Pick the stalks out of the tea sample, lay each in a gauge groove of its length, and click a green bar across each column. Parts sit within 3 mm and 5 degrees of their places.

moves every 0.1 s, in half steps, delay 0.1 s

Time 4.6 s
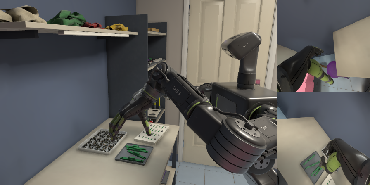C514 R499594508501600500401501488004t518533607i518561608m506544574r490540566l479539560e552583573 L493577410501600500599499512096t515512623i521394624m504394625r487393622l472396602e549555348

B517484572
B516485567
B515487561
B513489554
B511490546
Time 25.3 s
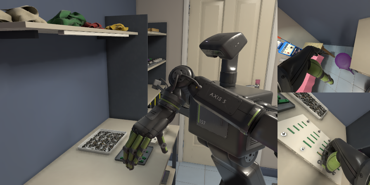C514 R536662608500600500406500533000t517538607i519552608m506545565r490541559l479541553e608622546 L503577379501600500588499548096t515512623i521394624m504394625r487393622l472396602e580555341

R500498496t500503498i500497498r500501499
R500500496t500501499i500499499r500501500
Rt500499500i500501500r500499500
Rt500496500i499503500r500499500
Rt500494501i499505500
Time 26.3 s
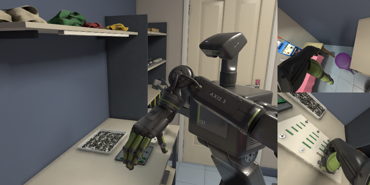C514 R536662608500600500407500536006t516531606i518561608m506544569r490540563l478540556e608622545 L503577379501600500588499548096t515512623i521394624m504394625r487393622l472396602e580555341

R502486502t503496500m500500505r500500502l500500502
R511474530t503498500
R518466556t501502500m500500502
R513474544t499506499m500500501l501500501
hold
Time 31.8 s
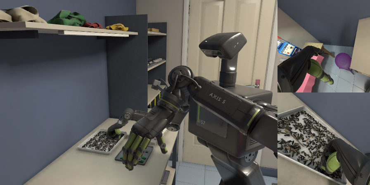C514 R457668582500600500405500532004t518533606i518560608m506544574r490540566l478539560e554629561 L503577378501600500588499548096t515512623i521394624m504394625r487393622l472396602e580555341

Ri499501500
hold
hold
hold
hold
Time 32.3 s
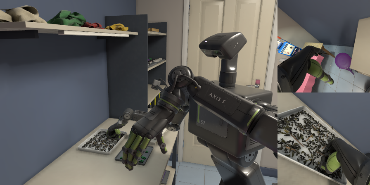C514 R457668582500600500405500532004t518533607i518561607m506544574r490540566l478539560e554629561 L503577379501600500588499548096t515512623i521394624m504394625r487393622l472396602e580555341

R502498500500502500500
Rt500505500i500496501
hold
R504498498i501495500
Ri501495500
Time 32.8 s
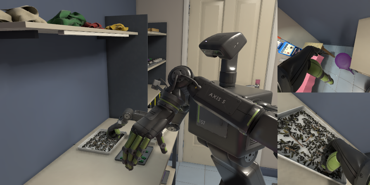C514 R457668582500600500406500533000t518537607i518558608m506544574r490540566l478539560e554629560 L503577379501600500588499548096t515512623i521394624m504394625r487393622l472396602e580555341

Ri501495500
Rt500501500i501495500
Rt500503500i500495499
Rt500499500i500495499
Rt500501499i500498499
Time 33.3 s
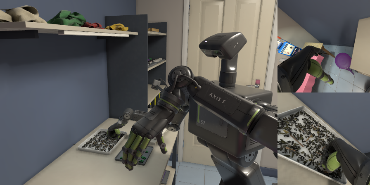C514 R457668582500600500406500533000t517538607i519553609m506544574r490540566l478539560e554629560 L503577378501600500588499548096t515512623i521394624m504394625r487393622l472396602e580555341

R504494500t501504497i501496497m500500498r500501498l501501498
R504486500i501496497m500500497r500500497
R502466500m500500497r500500497l501500497
R502454498m500500497r500500497l500500498
R502466498m500500497r500500497l500500498
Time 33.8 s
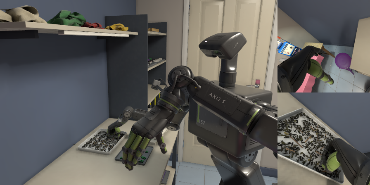C514 R457663582500600500406500533000t518538607i519552608m507544571r490540563l479539557e554628561 L503577379501600500588499548096t515512623i521394624m504394625r487393622l472396602e580555341

R502486500
Rm500500497r500501497l500500498
hold
hold
Rm500500498r499501499l500501498
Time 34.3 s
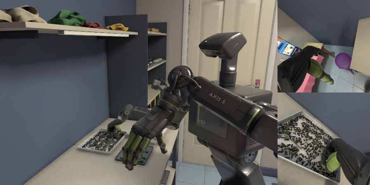C514 R457661582500600500406500533000t518538607i519552608m507544567r490541559l479540554e554627562 L503577379501600500588499548096t515512623i521394624m504394625r487393622l472396602e580555341

hold
hold
hold
hold
hold
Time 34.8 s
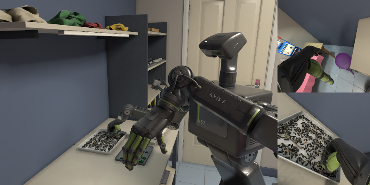C514 R457661582500600500406500533000t518538607i519552608m507544565r490542558l478541553e554627562 L503577379501600500588499548096t515512623i521394624m504394625r487393622l472396602e580555341

hold
hold
R518480511
R539464527500502502500
R563464542500504502500
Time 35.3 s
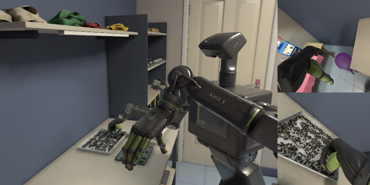C514 R461657585500600500406499534000t518538607i519552608m507544565r490542558l478541553e557627563 L503577378501600500588499548096t515512623i521394624m504394625r487393622l472396602e580555341

R582472554498506500500
R592484559500506500500
R592494559500506500500
R592498561500508498500
R590498561500508498500
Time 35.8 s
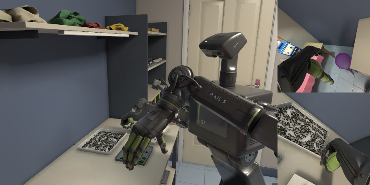C514 R481654599499600500408499538000t518538606i519552608m507544565r490542558l478541553e571626564 L503577379501600500588499548096t515512623i521394624m504394625r487393622l472396602e580555341

R590498561500506500500
R592498561500506500500
R592498559500506500500
R592500559500508500500
R590500559500508500500
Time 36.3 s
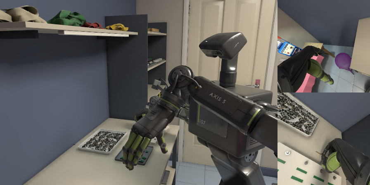C514 R506654615499600500410499544000t518538606i519552608m507544565r490542558l478541553e586622562 L503577379501600500588499548096t515512623i521394624m504394625r487393622l472396602e580555341

R588500559502506498500
R586510558502506498500
R577520550500506500500
R551530533500504500500
R524532515
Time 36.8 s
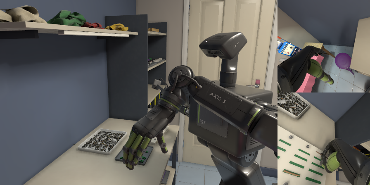C514 R528657631499600500413500549000t518538606i519552608m507544565r490542558l478541553e594618561 L503577379501600500588499548096t515512623i521394624m504394625r487393622l472396602e580555341

R508520504
hold
hold
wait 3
R498498498
hold
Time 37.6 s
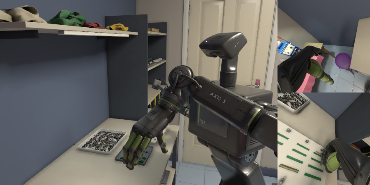C514 R530661632499600500413500549000t518538606i519552608m507544565r490542558l478541553e594619561 L503577379501600500588499548096t515512623i521394624m504394625r487393622l472396602e580555341

hold
hold
R502502496500498500500
R502508494500496500500
R500510494500496500500
R500512494
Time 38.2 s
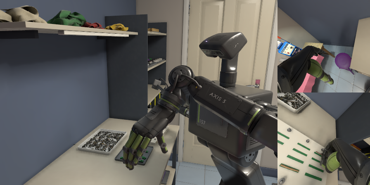C514 R529662632499600500412499548000t518538606i519552608m507544565r490542558l478541553e594620560 L503577379501600500588499548096t515512623i521394624m504394625r487393622l472396602e580555341

R500512494500498498500
R498510492
Rt500503499i500499499m500500502r500500501l501500502
Rt500499500i500505500r501498503l500500503
Rt500496500i499508500m500500507r500499506l500499503
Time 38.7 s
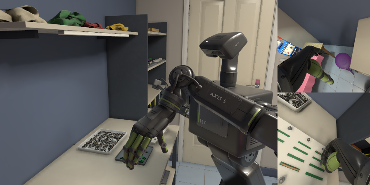C514 R530663632500600500412499547000t518538607i519552608m507544566r490542559l479541554e594620560 L504577379501600500588499548096t515512623i521394624m504394625r487393622l472396602e580555341

Rt500495501i499508501r500499505
Rt500496500i499507501r500500504l500500502
Rt499497500i499505501m499500502l500500502
Ri499505501m499500502
R496498494r500500501l501500501
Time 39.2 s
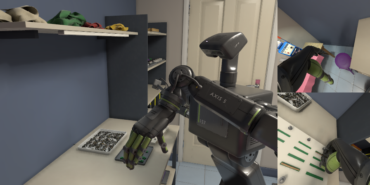C514 R530663631500600500412500547003t518533606i518560607m506544573r490540565l478540557e594620560 L504577379501600500588499548096t515512623i521394624m504394625r487393622l472396602e580555341

R494492494t500501500i499504502m500500501l501500501
R496484498i499504502
R507470518
R517462536i500501500l500499501
R515474528i500498499
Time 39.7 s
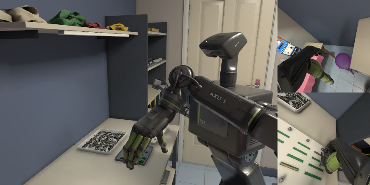C514 R530661633500600500412500547005t517533606i517564609m506544574r490540566l479540559e594618561 L504577379501600500588499548096t515512623i521394624m504394625r487393622l472396602e580555341

R506490510i500497499
R502496500
Ri500498500
hold
hold
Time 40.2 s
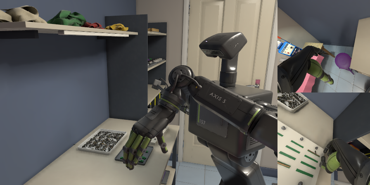C514 R532658637500600500412500547004t517534606i518562608m506544574r490540566l478539559e594616564 L503577379501600500588499548096t515512623i521394624m504394625r487393622l472396602e580555341

R483484482
R465474465500502500500
R444476444500504500500e496518486
R428486428500506500500
R422492422500506500500
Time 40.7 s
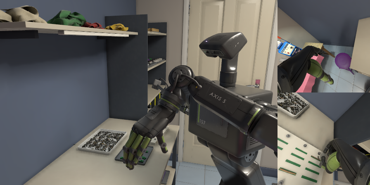C514 R526654630500600500412500548003t517534606i518561608m506544574r490540566l478539559e594618562 L504577379501600500588499548096t515512623i521394624m504394625r487393622l472396602e580555341

R422496422500504500500
R422496424500504502500
R422496424500504502500
R424496422498504500500
R422496422498506500500
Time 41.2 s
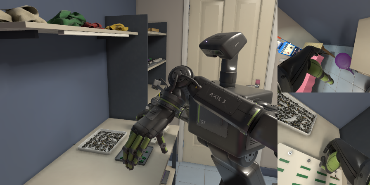C514 R504653610500600501415499553003t517534606i518561608m506544574r490540566l478539559e588625559 L503577379501600500588499548096t515512623i521394624m504394625r487393622l472396602e580555341

R422496422500506500500
R424498422500504500500
R424496422500504500500
R424496424500504500500
R424496424500504500500
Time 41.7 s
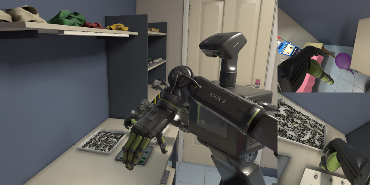C514 R481653587500600500418500557003t517534606i518561608m506544574r490540566l478539559e569631557 L503577379501600500588499548096t515512623i521394624m504394625r487393622l472396602e580555341

R424498422500506500500
R426498422
R428502426500504502500
R432516432500504502500
R442530438500504500500
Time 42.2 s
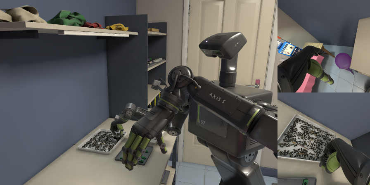C514 R462654568500600501421500561003t517534606i518561608m506544574r490540566l478539559e553634554 L503577379501600500588499548096t515512623i521394624m504394625r487393622l472396602e580555341

R459532455
R475526471498502502500
R490514486
R500504496
hold
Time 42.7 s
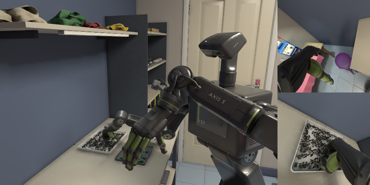C514 R451662558500600500422500563003t517534606i518561608m506544574r490540566l478539559e544636548 L503577378501600500588499548096t515512623i521394624m504394625r487393622l472396602e580555341

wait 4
R504496500
hold
hold
R502498500
hold
R502500498502504500500t500499500
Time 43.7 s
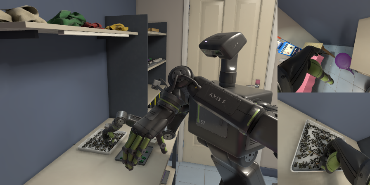C514 R452662558500600500422500563003t517534606i518561608m506544574r490540566l478539559e544636548 L503577378501600500588499548096t515512623i521394624m504394625r487393622l472396602e580555341

R500504496502510500500e492500496
R496508494500514500500
R496508494500518500500
R494512492500516500500
R492516488500510500500
